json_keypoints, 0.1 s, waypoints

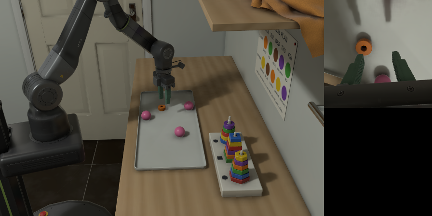R 557 84 874, 0 -1 -100, 22 -97 1, 47. Base. Camera 154 -1232 1619, 25 83 -50, 95 -30 -3
{"arm": {"points": [557.0, 85.5, 994.4, 549.3, 117.1, 874.1, 564.3, 51.7, 874.7]}, "base": [0.0, 0.0, 0.000]}

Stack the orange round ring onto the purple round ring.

{"arm": {"points": [553.2, 111.0, 988.4, 545.5, 143.5, 868.3, 560.5, 78.1, 868.4]}, "base": [0.3, -0.2, -0.001]}
